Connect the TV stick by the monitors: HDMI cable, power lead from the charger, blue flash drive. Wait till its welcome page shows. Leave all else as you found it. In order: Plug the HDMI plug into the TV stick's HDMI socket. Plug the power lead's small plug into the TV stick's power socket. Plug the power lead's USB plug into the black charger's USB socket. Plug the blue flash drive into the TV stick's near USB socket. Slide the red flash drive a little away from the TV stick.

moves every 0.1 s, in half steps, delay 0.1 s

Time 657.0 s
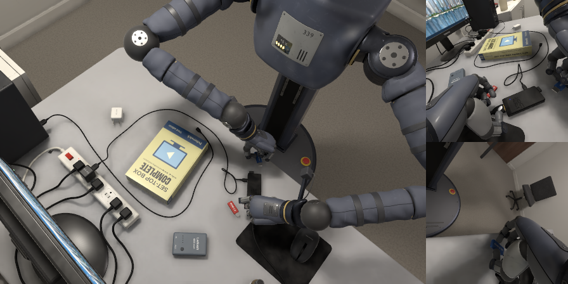C561 R554752372500595468599505514005t516532606i518560608m506545563r490543556l478541551e466681420 L549747334497594535600505494018t517476606i517431607m506456574r490460566l479461559e650683323

R499512494 L500506500
R499508494 L500508500
R500506496 L500522500
R500506496 L500534500
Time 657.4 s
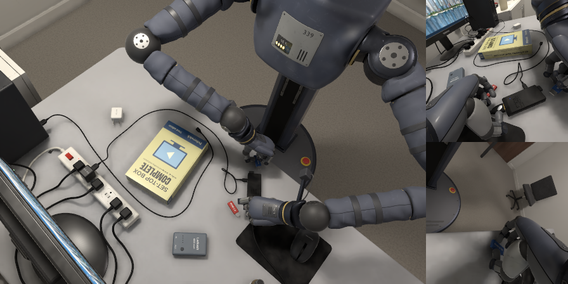C561 R554755371500595468599505514005t516532606i518560608m506545563r490543556l478541551e467683420 L549750334497594535600505494018t517476606i517430608m506456575r490460566l479461559e650685323

L498534501
L498526501
L500514500
hold
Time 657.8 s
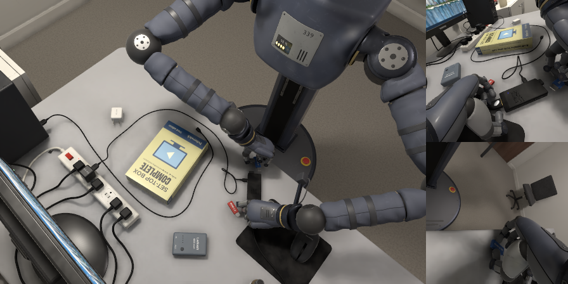C561 R554755370500595468599505514005t516532606i518560608m506545563r490543556l478541551e467683420 L549756334497594535600505494018t517476606i517430608m506456575r490460566l479461559e648687324

hold
Lt500496501i500504500
Rt501503498 Li500505500
Lt500496501i501505500
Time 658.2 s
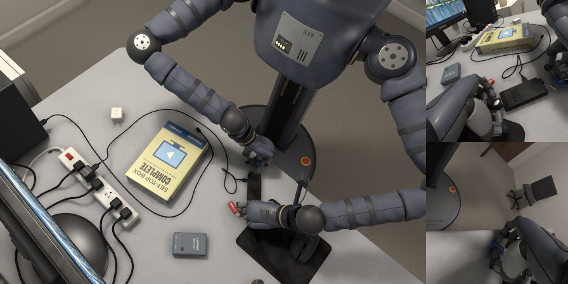C561 R554755370500595468599505514005t516532606i518560608m506545563r490543556l478541551e467683420 L549756334497594535600505494015t518475606i517433608m506456575r490460566l479461559e649687324

Lt500497500i501505500
Lt500497500i501505500
Li500505500
Lt500497500i500499500
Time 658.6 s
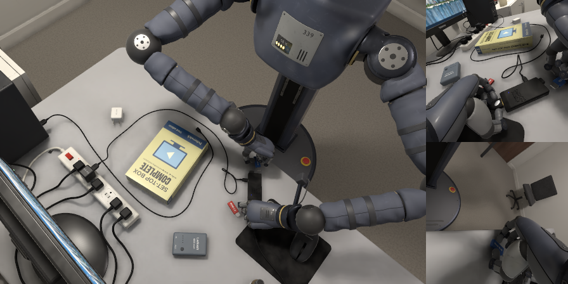C561 R554755370500595468599505514005t517532606i518560608m506545563r490543556l478541551e467683420 L549756334497594535600505494009t518472606i518439608m506456575r490460566l479461559e648687324

Lt500499500i499500500
Lt500497499i501504498m500500499r500500499
Lt500494497i501509496m500500497r500500497l500500497
Lt500493497i502510496l501500497
L500500504t500497498i501506498m500500497r500500497
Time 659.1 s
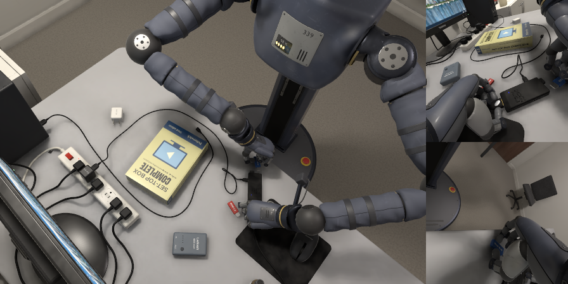C561 R554755370500595468599505514005t517532606i518560608m506545563r490543556l478541551e467683420 L549756334497594535600505494007t518470606i518439607m506456573r490460564l478461558e648687324

L501500506t500498498i501505498m500500497r500500497l501499498
Lm500500497l501500498
L499500503m500500497r500500497l500500498
Lm500500497l500500498
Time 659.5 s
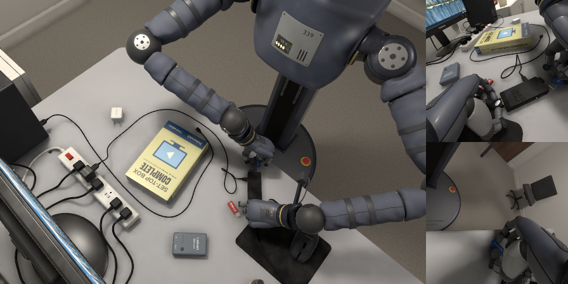C561 R554755370500595468599505514005t517532606i518560608m506545563r490543556l478541551e467683420 L549756335497594535600505494007t518470606i518439608m506456568r490460560l479460555e649687324

Lm500500497r500499497l500500498
hold
Lm500500497r500499498l500499498
hold
L498500501
Lm500499499r499499499l500499499
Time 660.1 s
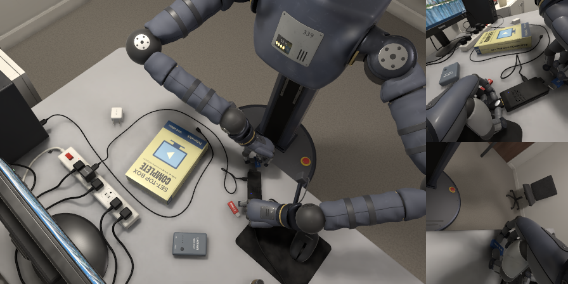C561 R554755370500595468599505514005t517532606i518560608m506545563r490543556l478541551e467683420 L549756335497594535600505494007t518470606i518439608m507456564r490459557l479459552e649687324

hold
hold
R497502499504500495500
R495502496509502492500
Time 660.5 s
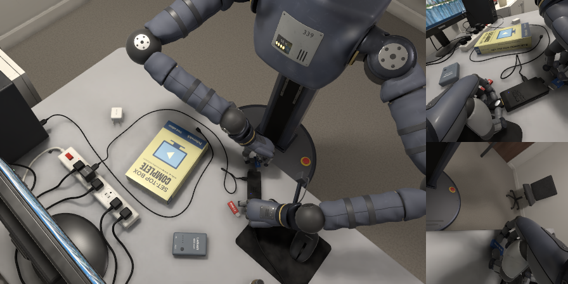C561 R554755370501595469599504515005t517532606i518560608m506545563r490543556l478541551e467684420 L549756335497594535600505494007t518470606i518439608m506455563r490458556l478458551e649687324

R495502496506502494500
R496502498
R498502497
R500500496
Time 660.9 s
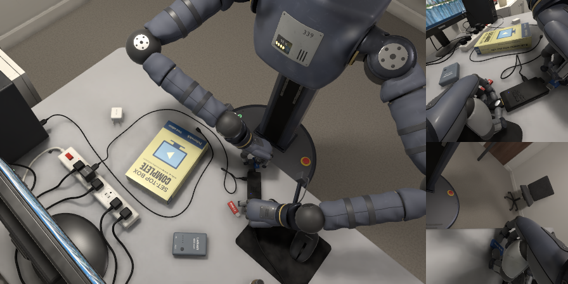C561 R553756369503596472599501514005t517532606i518560608m506545563r490543556l478541551e467685421 L549756335497594535600505494007t518470606i518439608m506455563r490458556l478458551e649687324

hold
R499498498
hold
R500496500
R500496500e500492496
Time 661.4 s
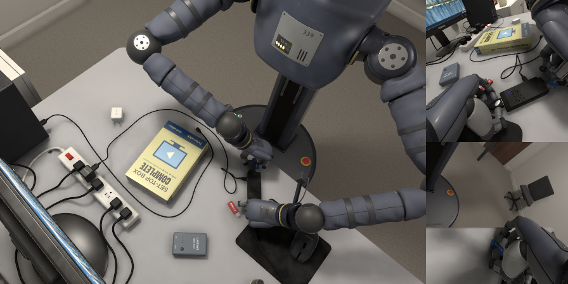C561 R553756369503596472599501514005t517532606i518560608m506545563r490543556l478541551e467684421 L549756335497594535600505494007t518470606i518439608m506455563r490458556l478458551e649687324

hold
R498500501
R497502499
R497502499500502500500
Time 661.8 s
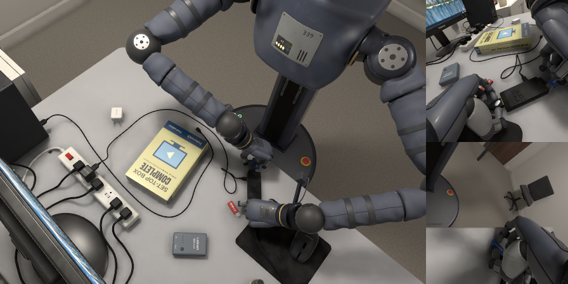C561 R553755369503596472599501514006t517532606i518560608m506545563r490543556l478541551e467684420 L549756335497594535600505494007t518470606i518439608m506455563r490458556l478458551e649687324

R498500501500506500500
R500500500500514500500
R503500501500518500500
R504500500500520500500
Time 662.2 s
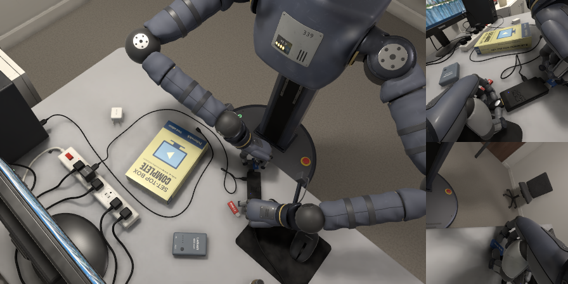C561 R552755369501596472600501506005t517532606i518560608m506545563r490543556l478541551e466683421 L549756335497594535600505494007t518470606i518439608m506455563r490458556l478458551e649687324

R506500499500522500500
R506500499499522503500
R506500499500516504500
R503500498501500497500
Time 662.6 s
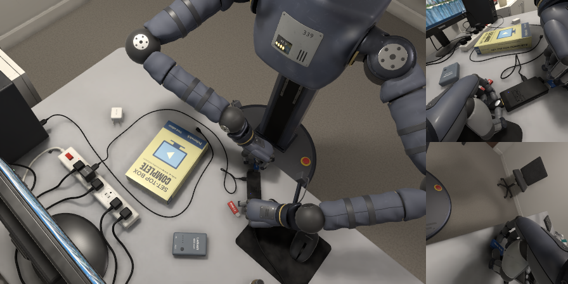C561 R553756368496596472600502491006t517532607i518560608m506545563r490543556l478541551e467685421 L549756335497594535600505494007t518470606i518439608m507455563r490458556l478458551e649687324

R499500498499488491500e494482499
R496500498
R499500498499498503500
R502500499
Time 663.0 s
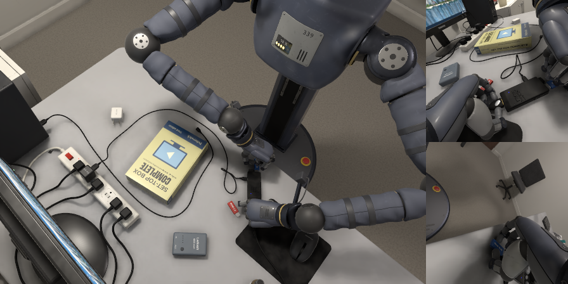C561 R554755368500596472600498495006t517532607i518560608m506545563r490543556l478541551e466683421 L549756335497594535600505494007t518470606i518439608m507455563r490458556l478458551e649687324

hold
hold
hold
R499500498499498503500t500506497i502491496 Lt499495498i501507497r500499500
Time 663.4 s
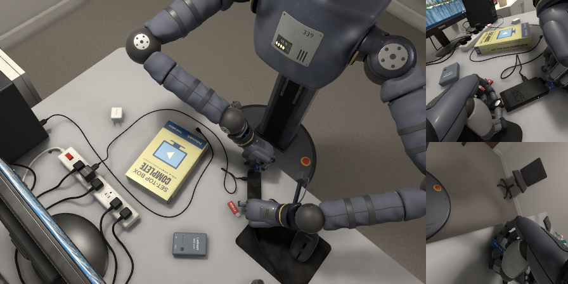C561 R554755368498596472600500495006t517532607i518560608m506545563r490543556l478541551e467683420 L549756335497594535600505494007t518470606i518439608m507455563r490458556l478458551e649687324

Rt500507496i502490495 L501500502t499494497i502509496
R501500497499502498500t501508496i502489495 Lt499492496i502511495
R501500494497506495500
R500500496497502499500 L499500503
